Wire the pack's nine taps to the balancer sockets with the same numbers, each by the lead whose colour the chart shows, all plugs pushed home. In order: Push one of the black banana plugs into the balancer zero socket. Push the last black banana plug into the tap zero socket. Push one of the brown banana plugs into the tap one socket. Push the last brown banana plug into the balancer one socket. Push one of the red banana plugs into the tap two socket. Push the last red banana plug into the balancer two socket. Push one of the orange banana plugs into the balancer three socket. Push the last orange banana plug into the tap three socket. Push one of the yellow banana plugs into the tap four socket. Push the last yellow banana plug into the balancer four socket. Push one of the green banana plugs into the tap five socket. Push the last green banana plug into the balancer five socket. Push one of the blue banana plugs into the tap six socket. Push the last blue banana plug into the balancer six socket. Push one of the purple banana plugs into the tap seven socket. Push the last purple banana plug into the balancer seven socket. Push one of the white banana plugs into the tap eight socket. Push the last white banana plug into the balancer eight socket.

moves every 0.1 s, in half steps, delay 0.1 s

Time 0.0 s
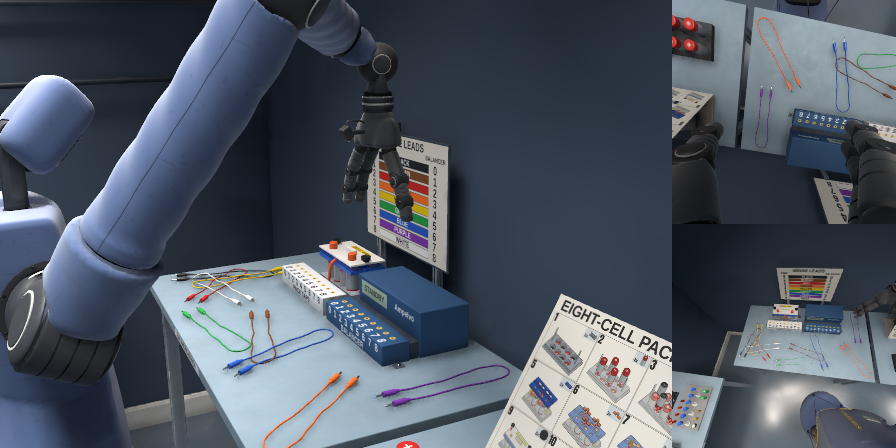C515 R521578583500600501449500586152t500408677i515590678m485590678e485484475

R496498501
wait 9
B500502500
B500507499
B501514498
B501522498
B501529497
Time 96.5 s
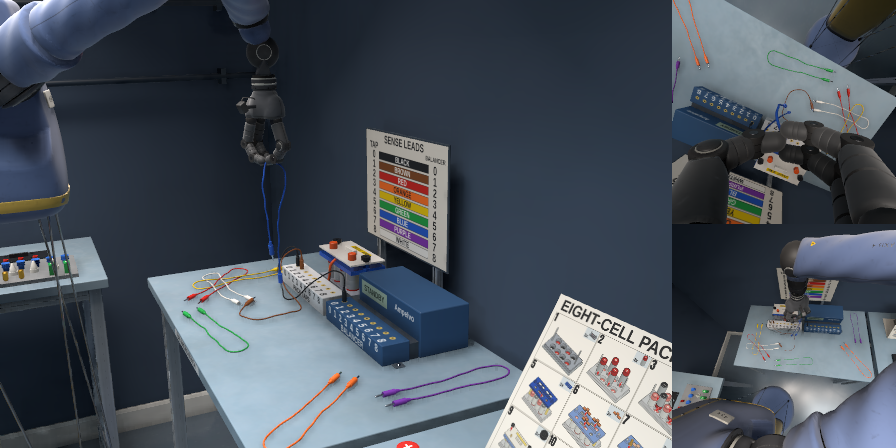C515 R459573670500600500432500573000t500491659i515505660m485505660e451454568

R512518449500572500500e491534446
R515528441497566499500e491536446
R517542434497542499500e489542440
R516554431500516500500e485550433
R515564429e484558431
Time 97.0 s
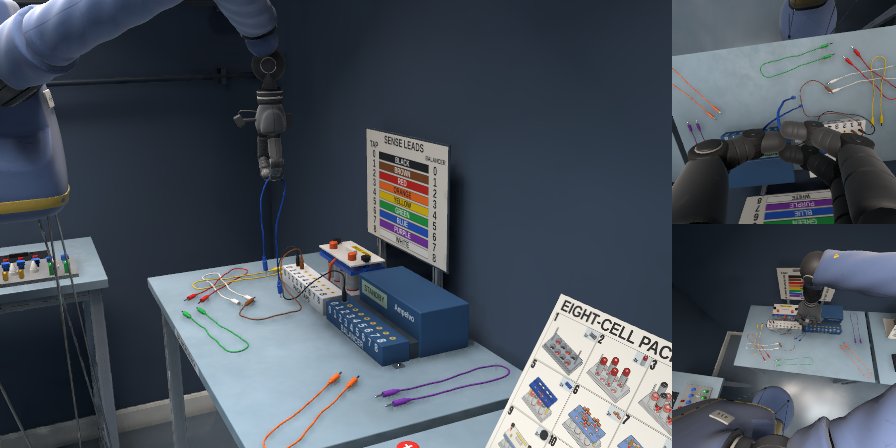C515 R464581654500600500478500597000t500491659i515505660m485505660e448462554

R514568431e486564437
R513572436e487568441
R514574438e485564446
R512574438e482556451
R510576439e481552454
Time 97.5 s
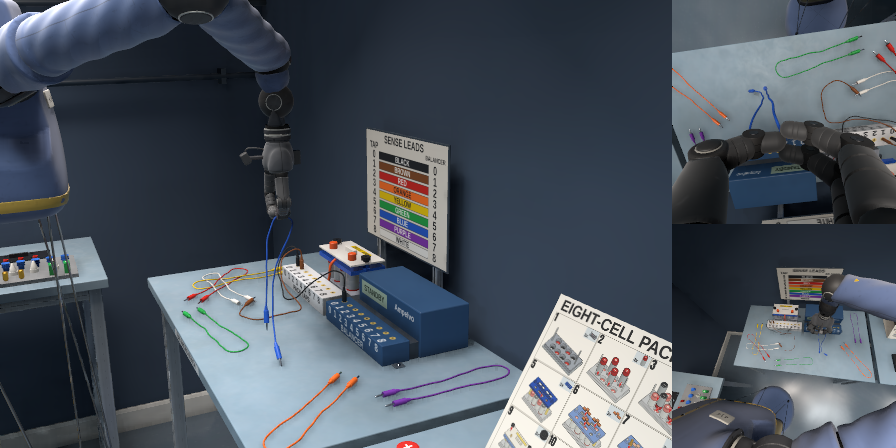C515 R469603635499600500478500597000t500491659i515505660m485505660e444480537

R511576441e480548456
R511578441e481548460
R511576443e479546459
R511578443e481546464
R510580443e482544468
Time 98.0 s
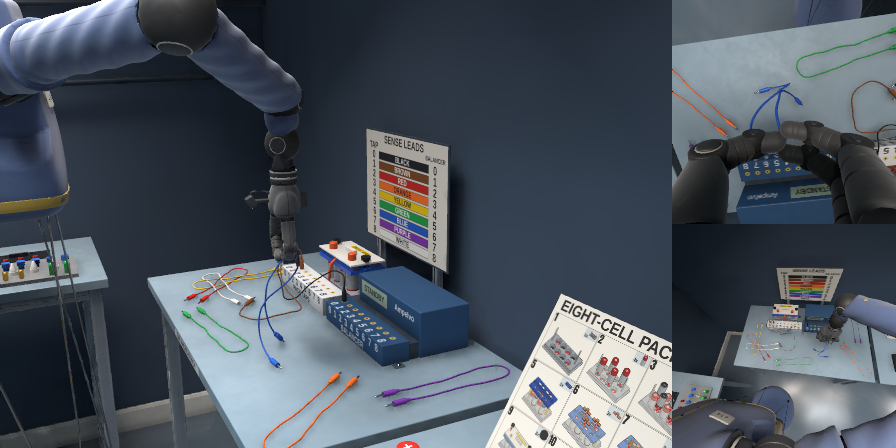C515 R472622620499600500478500597000t500491659i515505660m485504660e440489529

R509578442e480540467
R510578443e482542473
R510578443e482540474
R510576443e487532481
R510578445
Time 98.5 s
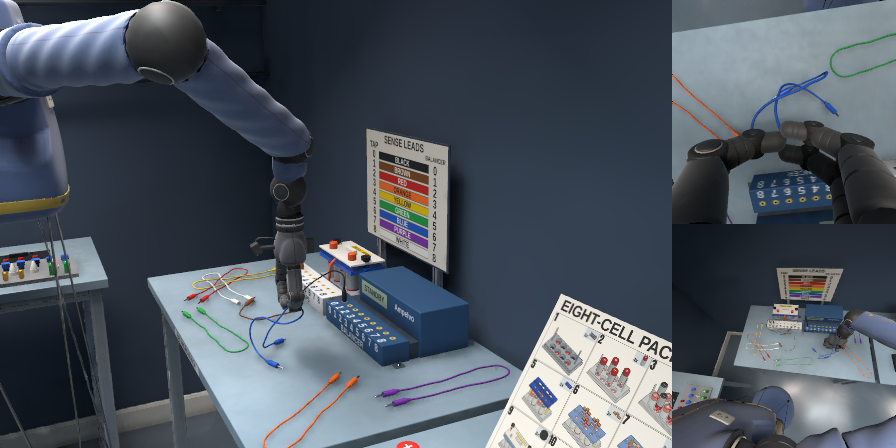C515 R476646604499600500478500597000t500491659i515505660m485504660e436501522

R510576445
R510574445
R510568450
R509562454
R509554459
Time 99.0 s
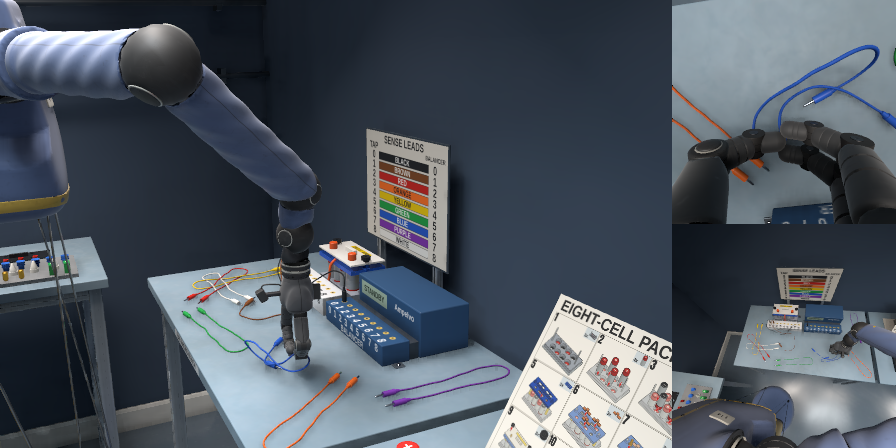C515 R479665590499600500478500597000t500491659i515505660m485504660e434509520

R507544466m500489493
R501526480t500506494i500497496m500497496e472556474
R499508496t500491498i500512499m500513499e470552470
Rt500481500i500517499m500520500e481534481
Rt500478502i500520501m500520501
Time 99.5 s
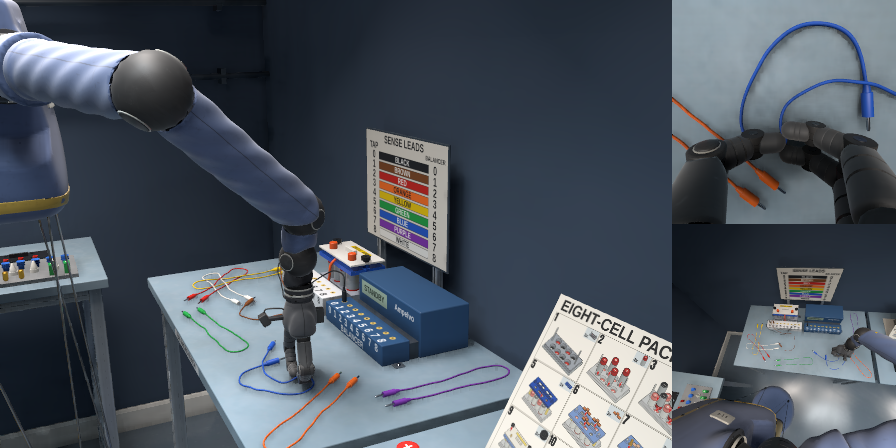C515 R480672585500600500478500597008t500483657i515513658m485513658e430518516

R499490503t500486502i500516502m500516502
R498480501m500508501
R496466501t500499500
R496452501
R496436501
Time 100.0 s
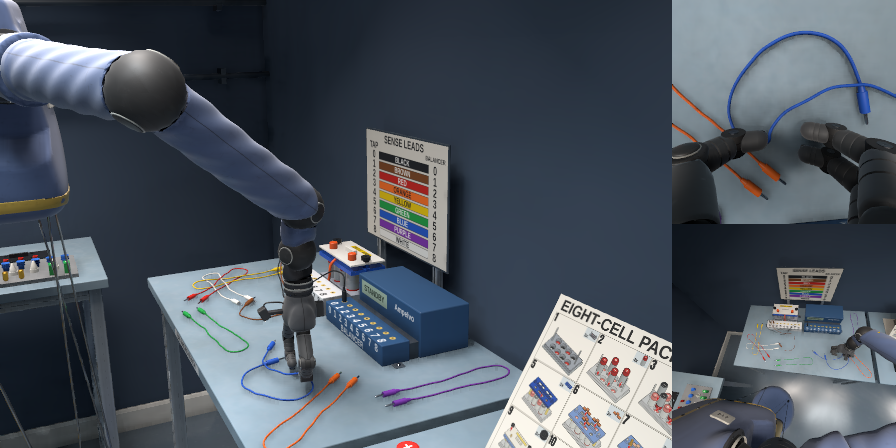C515 R480668585500600500478500597037t500469659i515528660m485528660e429517515

R498428501
R498450501
hold
hold
hold
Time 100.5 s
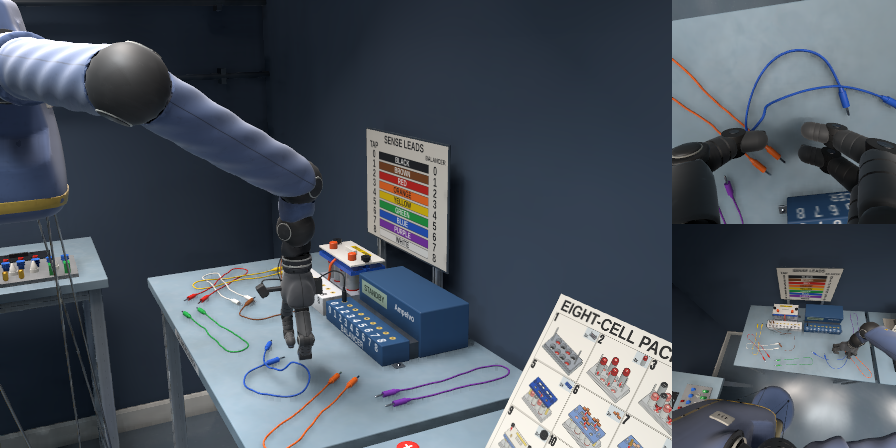C515 R480657585500600500478500597037t500470659i515529660m485528660e425514511

hold
R496496501
hold
hold
hold
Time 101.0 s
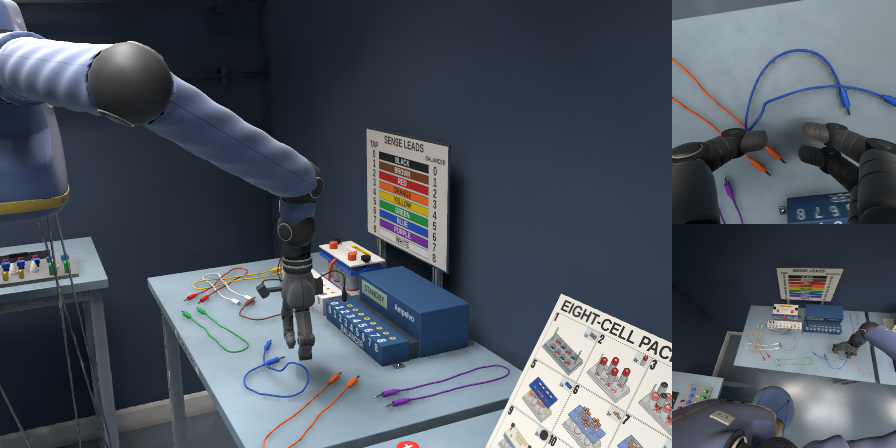C515 R480657585500600500478500597037t500470659i515529660m485528660e425514511

R493472515t500507500i500495500m500495500
R487448534503498501500
R477440561503492501500t500506500i500495500m500495500
R470450583501482504500t500500499i500499499m500499499
R464464602502476506500t500503497i500496498m500496498
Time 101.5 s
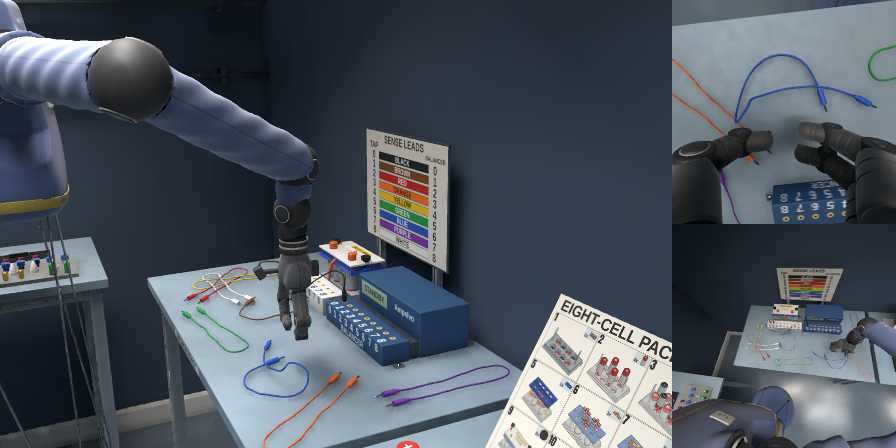C515 R477648593500600501474499597025t500476659i515524660m485523660e425512511

R463472615504474505500t500498500i500499500m500499500e558490556
R460480620504472505500t500504498i500495498m500495498e562488567
R459484623504472505500t500500501i500499501m500500501e565492574
R456490626506472506500t500504499i500497499m500498499e562502578
R456494626506472506500t500498501i500502501m500502501e563504581
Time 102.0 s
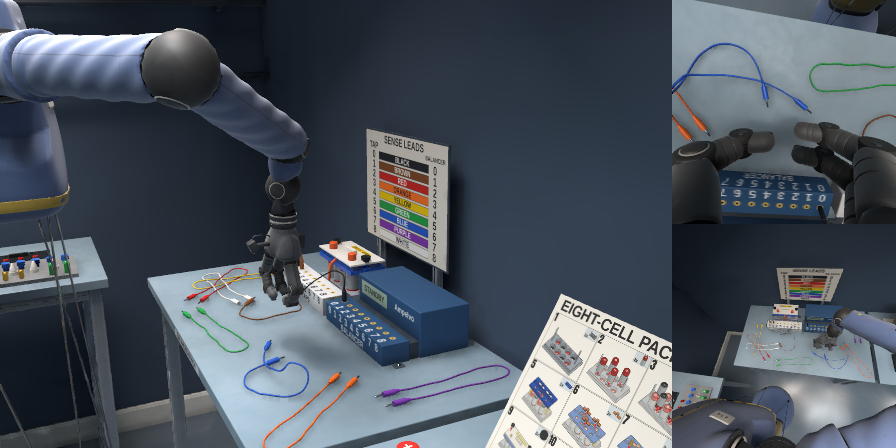C515 R468643624495600503451495587020t500478657i515521659m485520659e440510527

R456498626506470504500t500499501i500501501m500501501e562504590
R456502626508470504500e559508594
R458506626508472504500e553512596
R458508626508472504500e548514600
R457512624508470504500e546518605
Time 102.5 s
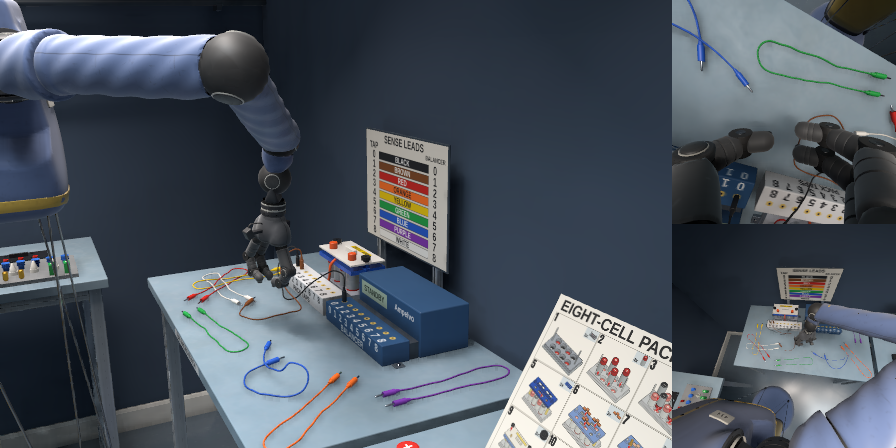C515 R456644660490599507429488569022t500477658i515522660m485521660e460511558

R457514624507470502500
R458520621507472502500
R461526616509472501500e528526602
R464530606509472501500
R468534594506474500500
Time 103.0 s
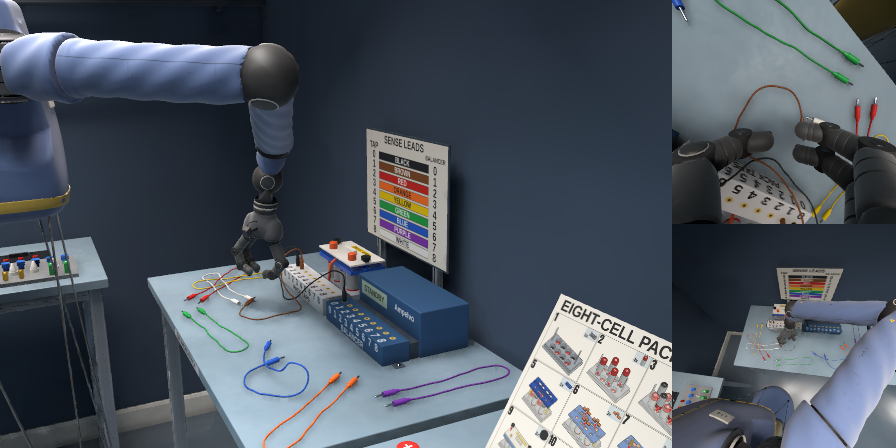C515 R447650689486599509415483549022t500477658i515522660m485521660e468516582

R473542573506480498500
R480546552506486498500
R488530526504492499500
hold
hold
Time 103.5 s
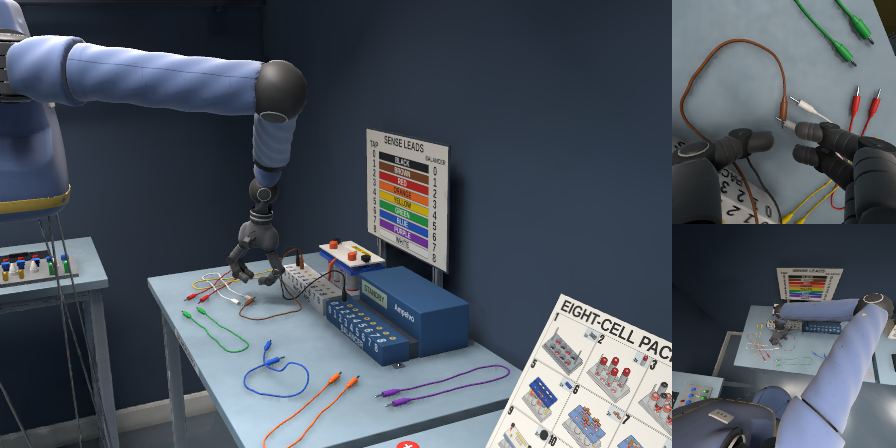C515 R443659703485598510408482536022t500477658i515522660m485521660e470524600

hold
hold
hold
R499498503
hold
R498498501
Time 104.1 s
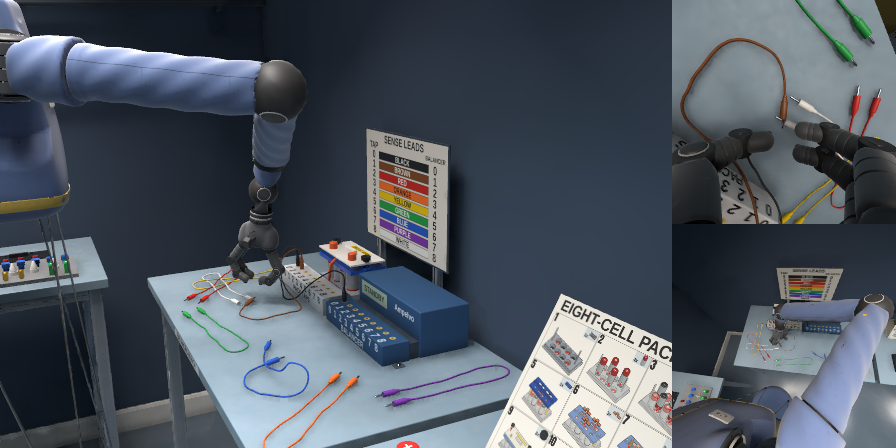C515 R443659703485598510408483536022t500477658i515522660m485521660e470524600

R498498501
hold
hold
R485510486499500496500
R472524470496500495500e498512488
R471536466e496522489
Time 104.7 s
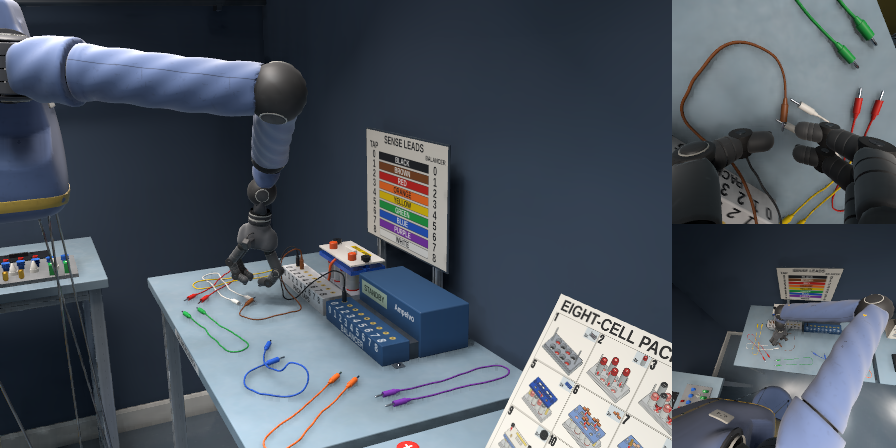C515 R441661701486599509408484536022t500477658i515522660m485521660e470525600

R479540476499502496500e497522491
R486542484
R492536494499500498500
R496528499
R496520501
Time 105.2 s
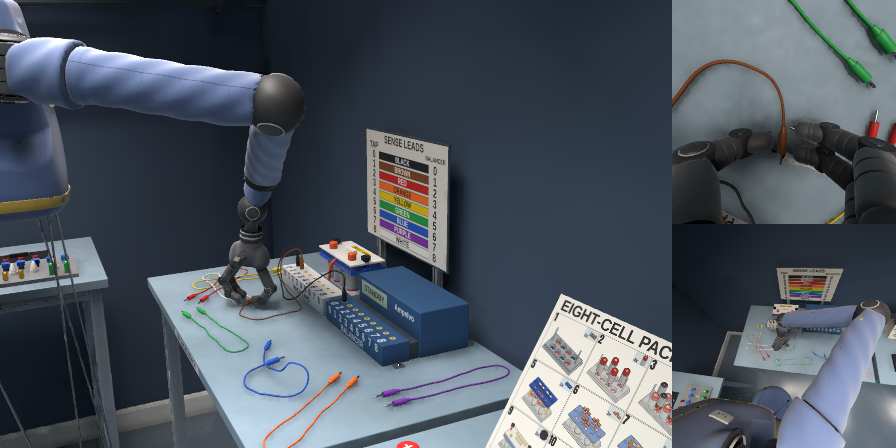C515 R438672696488599508408486537022t500477658i515522660m485521660e469532599

R498508501
hold
Rt500499501
hold
Rt500499502
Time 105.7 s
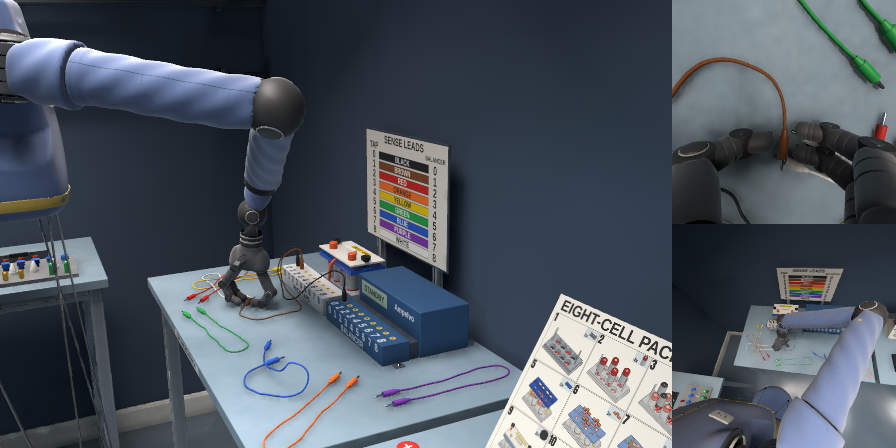C515 R438673696489599508408487537022t500478657i515522660m485521660e469532599

R497498503
R498496507t500503501i500496500m500496500
Rt500504501i500495500m500495500
Rt500504500i500495500
R498498501t500504500i500495500m500495500
